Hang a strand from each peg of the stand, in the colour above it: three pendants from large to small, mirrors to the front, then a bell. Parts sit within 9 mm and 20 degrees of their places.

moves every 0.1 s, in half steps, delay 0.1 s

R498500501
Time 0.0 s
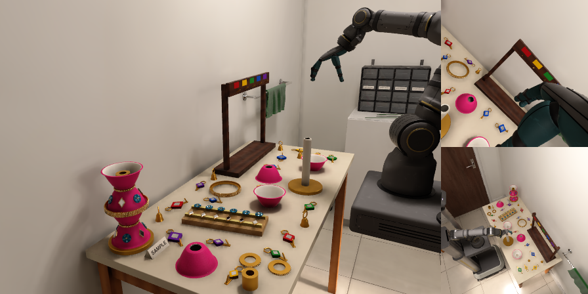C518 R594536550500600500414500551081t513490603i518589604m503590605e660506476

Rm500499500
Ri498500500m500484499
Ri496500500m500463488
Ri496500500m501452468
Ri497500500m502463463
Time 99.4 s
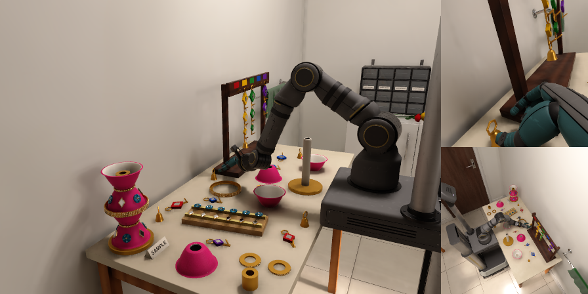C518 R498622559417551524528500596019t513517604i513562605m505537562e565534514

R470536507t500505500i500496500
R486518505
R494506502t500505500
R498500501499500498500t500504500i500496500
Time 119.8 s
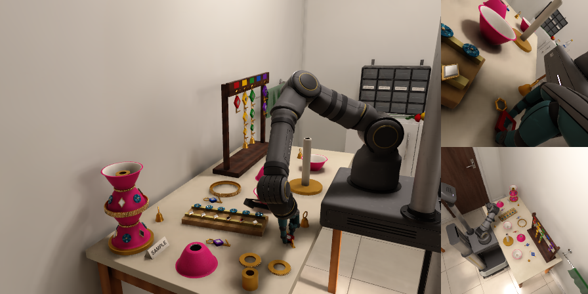C518 R545630453501600502563498578014t513519605i513555605m506536561e556535485

R502472506510498507500t501514497i502489497m500500497e508486497
R497452520522496519500i502488497
R490440543532494526500m500500497
R479436576540494533500
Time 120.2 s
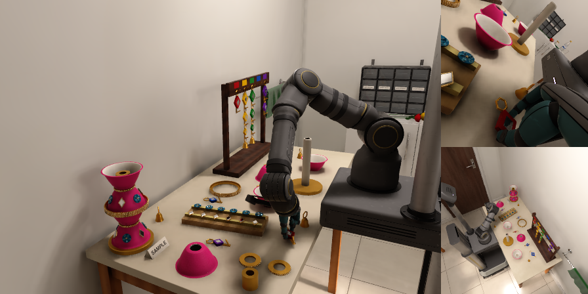C518 R545624455495599510562496579013t513520605i513555605m506536558e559530484

R471438604544494535500
R463442625546492535500m500500497
R461448632548490534500
R456454635548488534500
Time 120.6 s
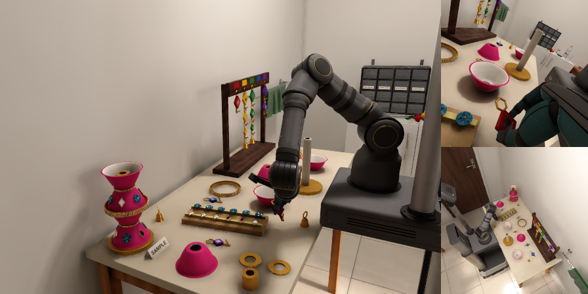C518 R539613474474590534560488579013t513520605i513555606m506536555e566521485

R453460638547486532500
R451462642547484530500m500501499
R452464643548484527500
R455464644546482525500
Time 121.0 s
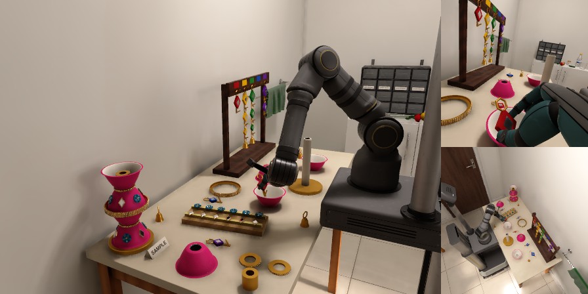C518 R530605498454570554557476579013t513520605i513555606m506537553e569518487

R458464644545480524500
R463462648544478522500
R467460650544478522500
R474456649543476520500e499510546
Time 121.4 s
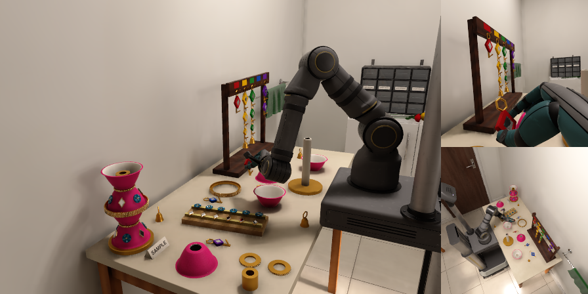C518 R522598524439546564552462577014t513520605i513555606m506537553e569519492

R481452649542474519500e501512552
R493444648540474517500
R505438646540472517500
R518432644538472517500
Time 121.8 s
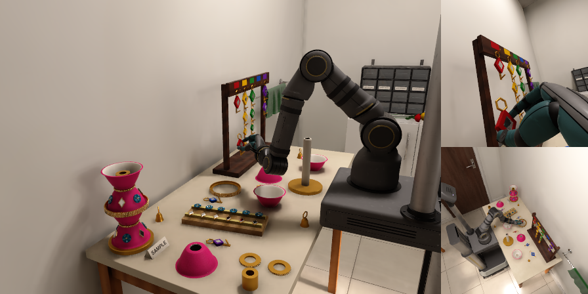C518 R519590547427525563547451573014t513520605i513555606m506537553e570520499

R526432638536472515500
R527442620531474512500
R521458594526478508500
R512478556516486505500
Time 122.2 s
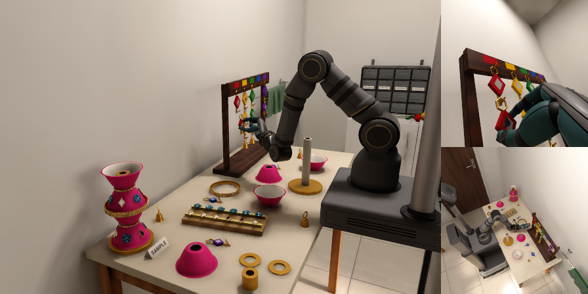C518 R522576572415503552539438568014t513520605i513555606m506537553e573522509

R506490525
hold
hold
hold
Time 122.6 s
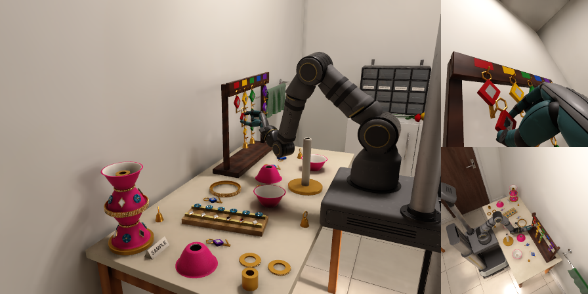C518 R524574577412499548537435566014t513520605i513555606m506537553e573523511

R492502503500500503500
R485504504501500504500
R476510508
R474516512
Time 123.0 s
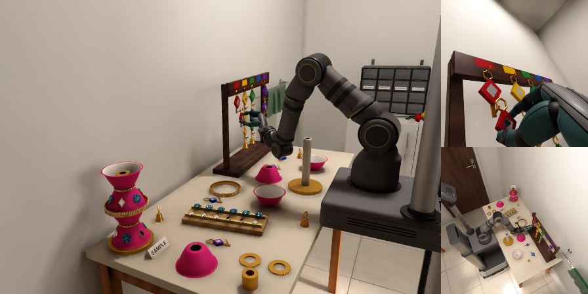C518 R521575577412497548539435566014t513520605i513555606m506537553e571525512

R478518514
R487516510
R494510505
hold
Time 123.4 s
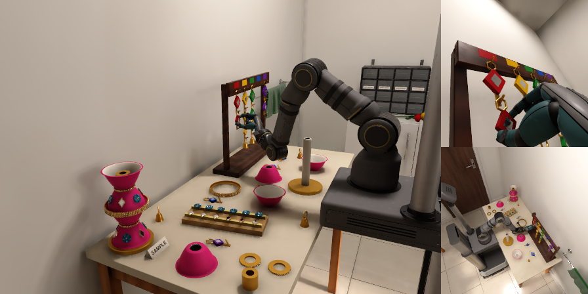C518 R518577579413497548539435566014t513520605i513555606m506537553e570528513

hold
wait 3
R502498499
hold
hold
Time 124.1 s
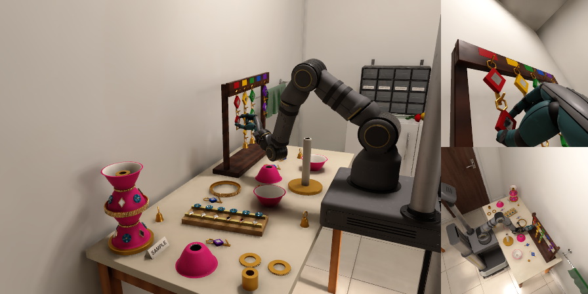C518 R518577579413497548539435566014t513520605i513555606m506537553e569528513

hold
hold
hold
R500502500t500510498i501491498
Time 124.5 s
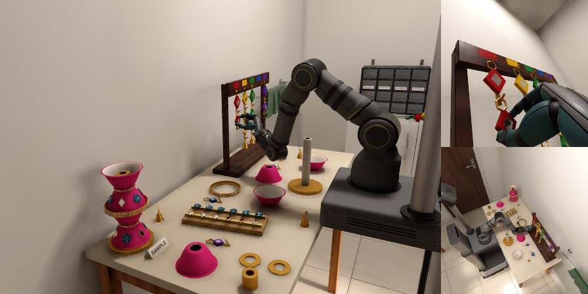C518 R518577579413497548539435566014t513520605i513555606m506537553e569528513

Rt500503499i501497499
Rt500499500i500501500
R500500500t500499500i500501500
R504498489500502500500t500498500i500502500
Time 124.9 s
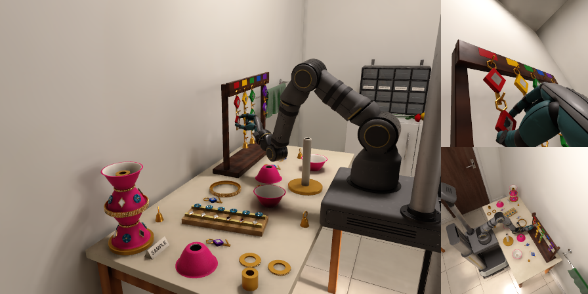C518 R518578579413497548539435566016t512519605i513557606m506537553e569528513

R511498474499504498500t500498500i500502500
R518496454498508497500t500495500i500506500m500500502
R523500440494514492500t500499500i500502500m500499505
R526520428488526487500i500502500m500498506
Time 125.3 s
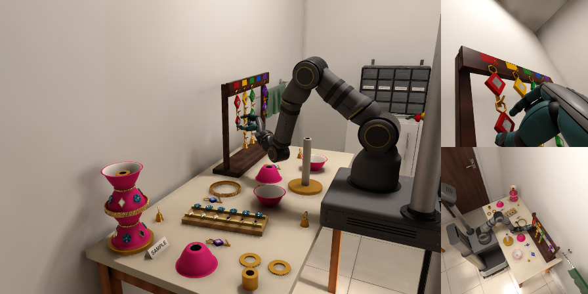C518 R521578572415500552540436565021t512516605i513561606m506537554e570525510

R527544420482538479500m499499506
R517570420472548469500m499500505
R507586422462552459500
R499590426450550450500
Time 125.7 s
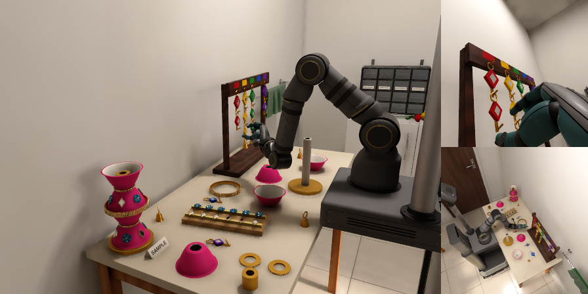C518 R525588559433522571547438563020t512517605i513562606m505536561e569523503

R499584428442542443500
R502572433439530438500
R509564438436518438500
R516556445435506436500m500500501
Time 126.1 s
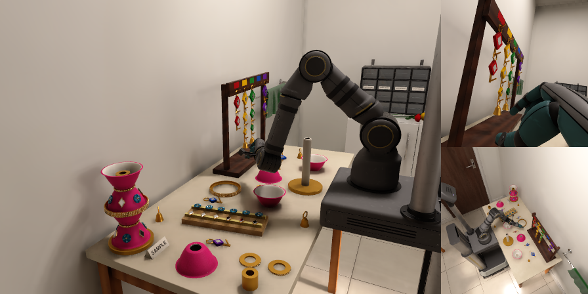C518 R526602548460560569542445572020t512517605i513562606m505536562e570521500

R522550453435498436500
R528542461435492434500
R532538469436488435500
R532536476439486438500
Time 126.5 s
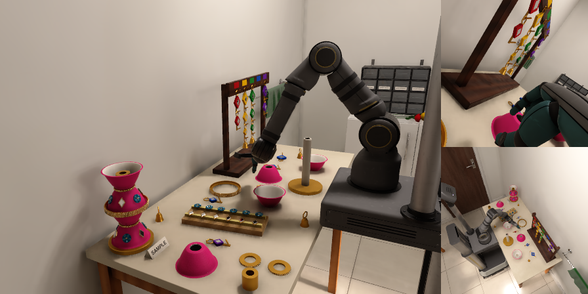C518 R531612539491592538523464591020t512517605i513562606m505536562e576515500

R532536483444484445500
R524534489454484455500
R519528496464488465500
R509518498477492480500
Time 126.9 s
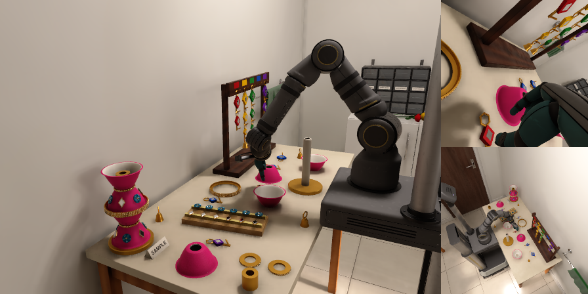C518 R537619534519598508507491599020t512517605i513562606m505536562e579514504

hold
hold
R501500502
hold
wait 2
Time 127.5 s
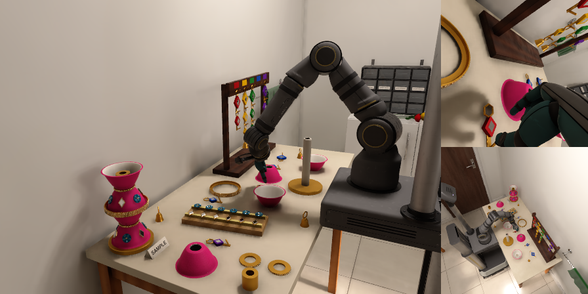C518 R538620534525597501504497600020t512517605i513562606m505536562e579516507

R503524500500500497500
R504546502
R504552502
R501540502t500504500i500496500
R501524502t500507500i500493500
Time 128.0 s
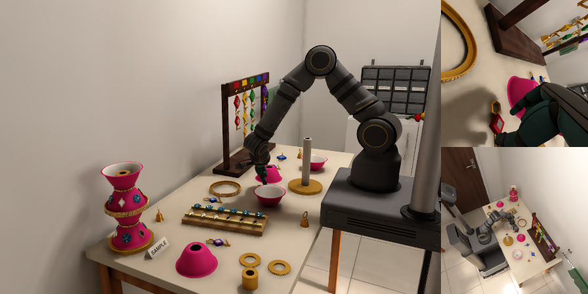C518 R539627534527596502505497600019t512517605i513562606m505536562e574520509

R501512502
Rt500506499i500493499
Rt500506499i500493499
Rt501506500
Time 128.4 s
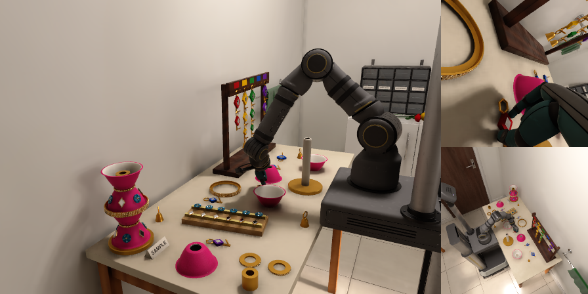C518 R539629534526596502504497600011t512522605i513555606m505536562e574521509

Rt501502499i500498499
Rt502506498i501495498m500501499
Rt502510497i502491497m500500497
Rt502512497i502490497
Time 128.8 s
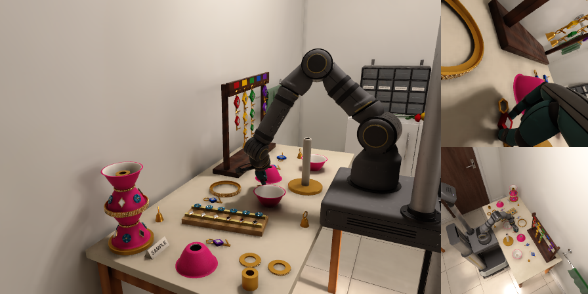C518 R539629534526596501504497600009t512523605i513553605m505536562e574521509

R500498500t501509498i501492498m500500497
R500486500507500502500t502510497m500500497
R500470503514502505500t501509498
R493452518527502512500t501505499i500495499m500500497
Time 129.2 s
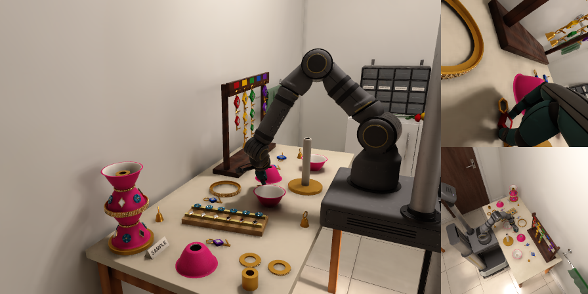C518 R539629534526596502505496600008t512524604i513552605m505537559e574520509

R486442538537504520500t500503499i500496499
R474440565548500531500
R464444585555496544500t501505499
R456452595558490554500t501506499i501494498e496504501
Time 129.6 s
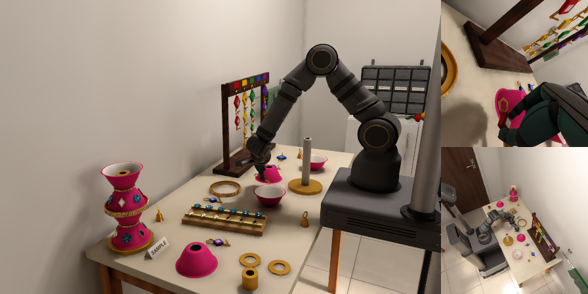C518 R536620540516596521508477597009t512523604i513553605m505537556e576517505

R455454594555486564500t501507499i501493498m500501499
R461450584552482569500t501508498i502492498m500501498
R470442573550478573500t501510497
R482432563548476574500t501511497i502491497m500500498
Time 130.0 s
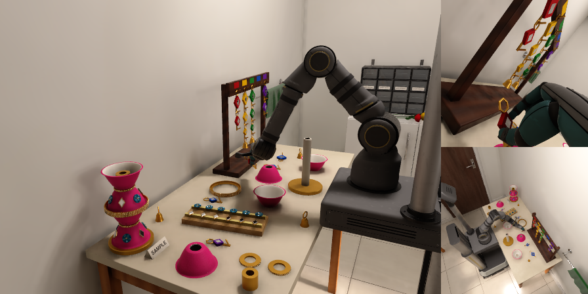C518 R528611558481583552515450585008t512524604i513552605m505537555e575518505

R493428558544474575500i501490497
R501430554541472572500t501509498
R502436553538472567500
R497454550531476554500
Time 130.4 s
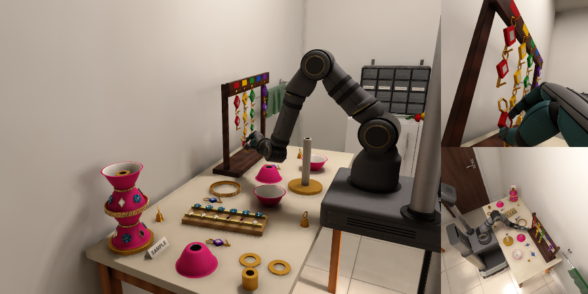C518 R524597569442549565528437573008t512524604i514552605m505537553e574521508

R492472543524480542500
R493488528515488526500t501508498i501492498
Rt500505499i500495499
Rt500504499i500496499m500500501
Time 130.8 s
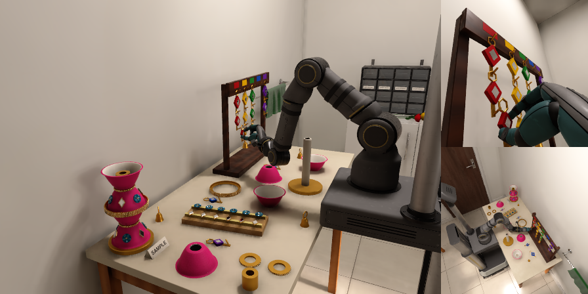C518 R523590576423519561538435566008t512524604i513552605m505537553e571527515

Rm500500502
R498500501
Rt501504499m500500502
R495504504501502502500
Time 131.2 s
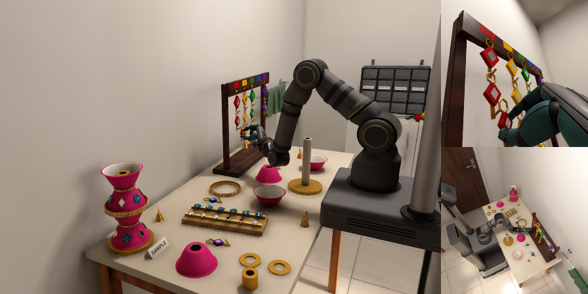C518 R523590576423518561538435566009t512524604i513553605m505537555e571528515

R490508507502504503500
R481514512502504503500
R476518515
R480518513
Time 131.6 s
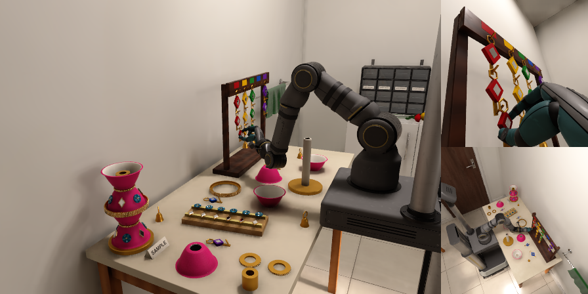C518 R521591578424516563540435565009t512523604i513553605m505537555e570530516

R486514508
R494508505
hold
hold
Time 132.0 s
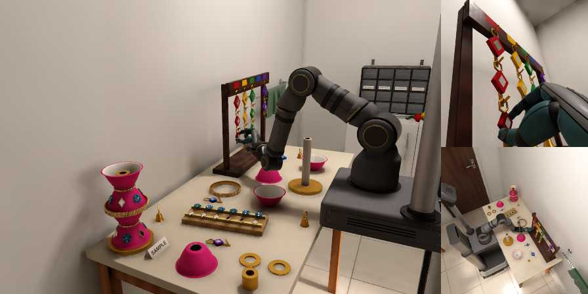C518 R518594579424516563540435565009t512523604i513553605m505537555e568533517

R500500500
hold
Rt500503499i501497499
Rt500501500i500499500
R501502502t500499500i500501500
Rt500499500
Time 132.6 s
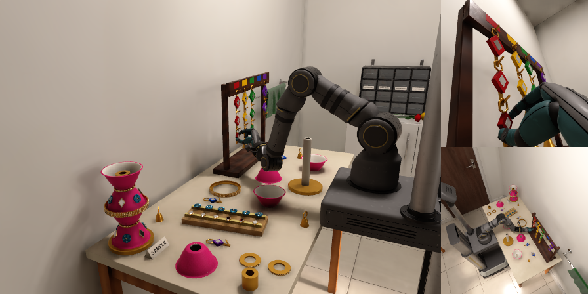C518 R518594579424516563540435565010t512523604i513553606m505537555e568533517

R503500500t500498500i500502500
R511496492t500497500i500503500
R522494483497502500500t500495500i500506500m500500501
R535490474491504502500t501497500m500499503
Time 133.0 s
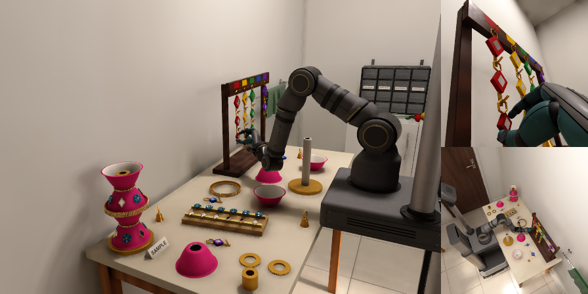C518 R519594578424516563540435565013t512520604i513556606m505537555e568533517

R540490467483504500500t501500500i500502500m500499504
R529496458470498497500t500499500i499503500m500500505
R506506451461488492500i500502500m500500504
R474514449454468482500m500500502
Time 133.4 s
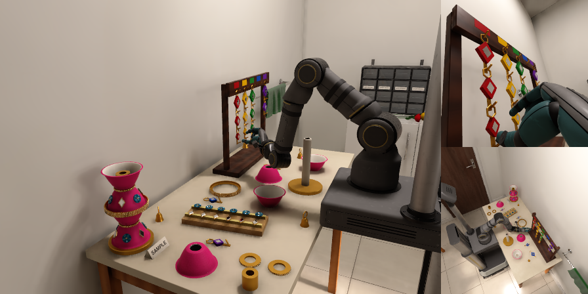C518 R525593572425524561540443572017t513518604i513560606m505536560e572526514

R447522450454448472500t500499500m500500501
R426528448459434466500m500500501
R414534445466428465500
R399536436472432466500
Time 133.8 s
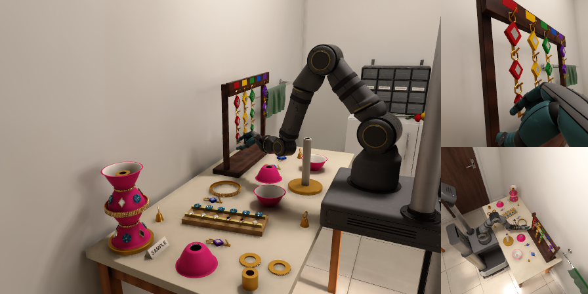C518 R513599560417552521501463593019t513517604i513561606m505536562e581516510

R389540428477436470500
R382540419481442472500
R380538413485448476500
R382534406484454479500
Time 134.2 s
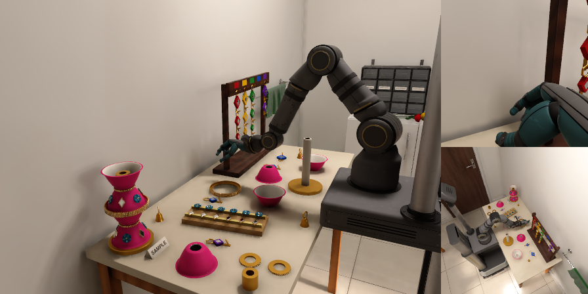C518 R496606547425565489466477591019t513517604i513561606m505536562e580517510

R386532398487458482500
R392528389486464485500
R399524381489468488500
R407518372490470490500
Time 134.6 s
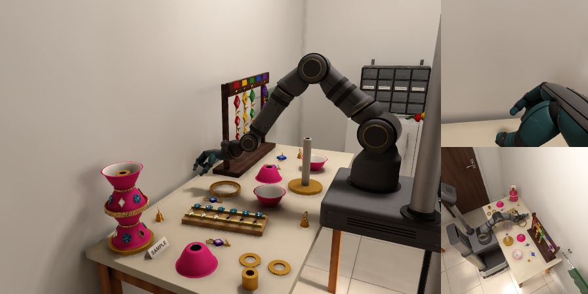C518 R477611528438571466443489581019t513517604i513561606m505536562e573523511

R415514369491474492500
R424512365494476492500
R434512365492480493500
R449516381494484495500
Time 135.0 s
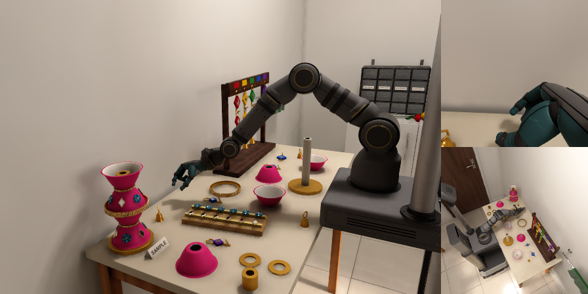C518 R461615501450572452429497570019t513517604i513561606m505536562e562531504

R462518409495488496500
R478514447
hold
R499500496
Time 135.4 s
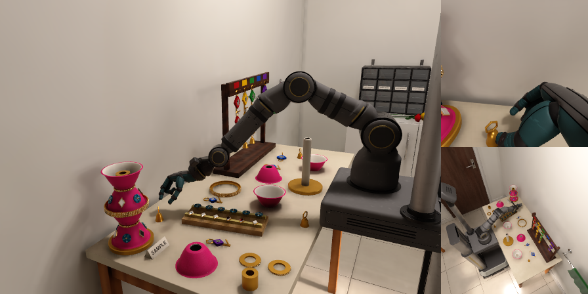C518 R455617489454572448425500566019t513517604i513561606m505536562e558535499

R501500502500500500500
hold
R498504501
R490528493500502500500
R480554483
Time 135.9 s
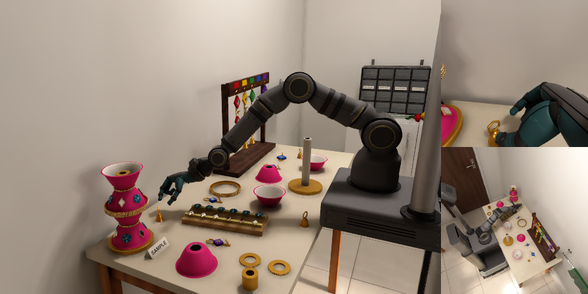C518 R455617489454572448425500566019t513517604i513561606m505536562e558536499

R476562478502504499500
R481550482t500503500i500496500
R489528488t500505500i500494500
hold
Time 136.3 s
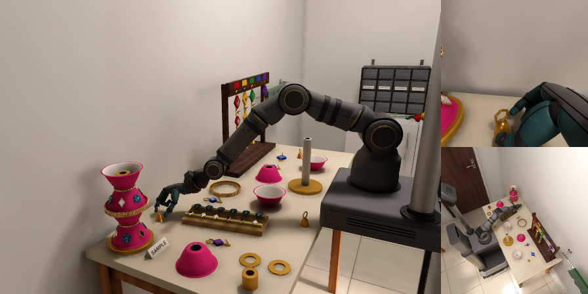C518 R451628485453573449426500568017t513518604i513560606m505536562e553545494

Rt500504500i500494500
Rt500504500i500494500
Rt500504500i500494500
Rt500501500i500497499
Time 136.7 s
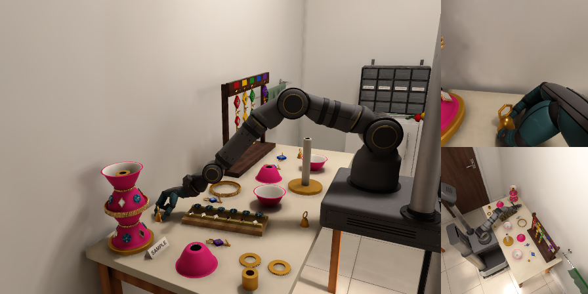C518 R451628485453573450427500568009t513523604i513553606m505536562e553545493

Rt500503499i500495498
Rt500508498i501491497m500500498
Rt501511497i502489497m500500497
Rt501511497
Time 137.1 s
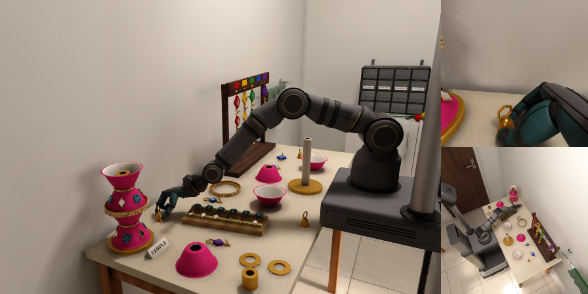C518 R451628485453573450427500568008t513523604i513551605m505536561e553545493

R501486502497506500500t501512497m500500497
R504470505496512498500m500500497
R517456520495520496500i501489496
R534452542495524496500m500500497
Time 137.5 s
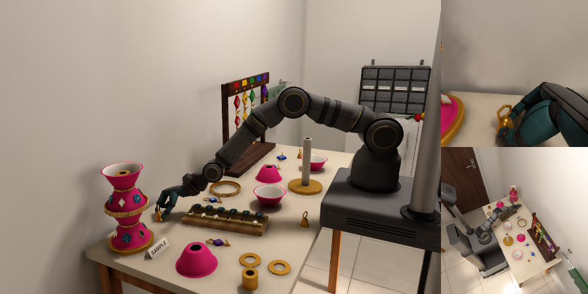C518 R451626485451572451430501571007t513524604i514551606m505537558e554541490

R558462571494528495500
R577474592494530495500
R592488603494530495500i502490497m500500498
R601494604494528495500i501492498m500500498
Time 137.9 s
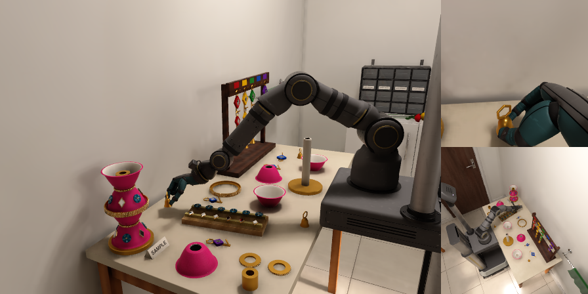C518 R461619498445572457443506582000t513531603i514544603m505537555e560530492

R608498604495526494500
R610498603496524495500t499495502i499506502m500500508e545456536
R577500572498518497500t499498502i499502502e532470523
R540500537t499500502e516486511
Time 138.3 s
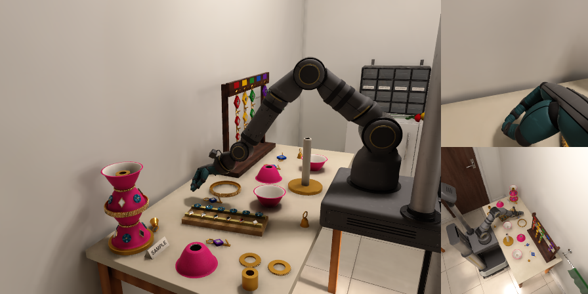C518 R480619516441572464457510590000t513531603i514544604m506536558e568522499

Rt500503501i500498501
Rt500505500i500497500
Rt500506500
Rt500504499i501496499
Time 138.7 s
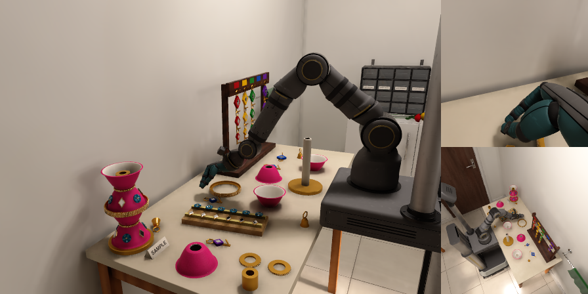C518 R483619518440572465459510591000t513533605i514544606m505537562e568522499

Rt501508497i502491497m500500499
Rt501510496i502489496m500500497
Rt501505498i501495498
Rm500500497
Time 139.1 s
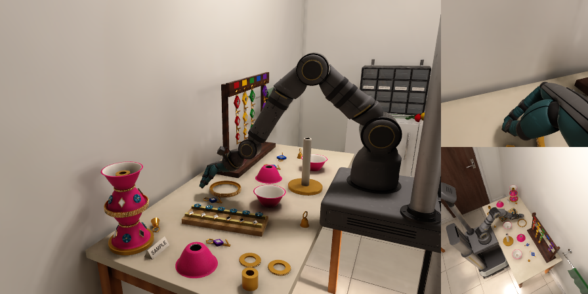C518 R483619518440572465459510591000t513535604i515542605m505537561e568522499

Rt500504499m500500497
R501494504492498496500
R504486509482494489500i500496499
R508480511472490476500
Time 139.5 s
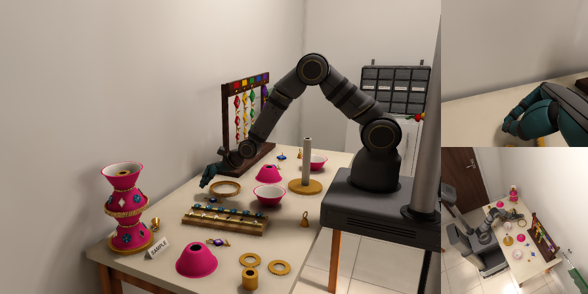C518 R483619518441572464459511590000t512534604i515543605m505537557e568522500

R510480507467488460500t501504498
R514482499472494446500t501501499i501498499m500500501
R514486492482504433500t500492500i499508501m500500503
R512488483499518426500t500484500i499516500m500500505
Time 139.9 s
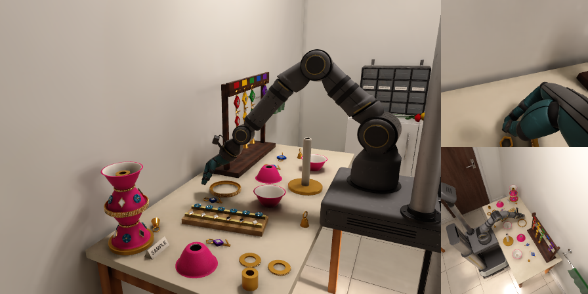C518 R485616519459575448459536584000t512534604i514543605m506537557e574521509

R510490480517530422500t500484500i498520501
R509490478532538426500i499516499e435546414
R507492480542544433500i499508499e432566423
R504496479548548441500
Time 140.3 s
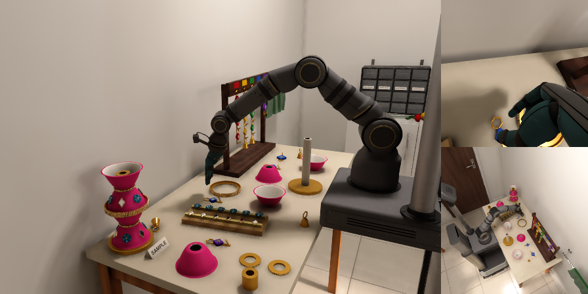C518 R488615516488589456491543590017t512518604i513560606m506537562e565525496

R501502482550546450500
R501508484546540461500t501500500
R502510489540532470500
R502508493528522481500t500501500
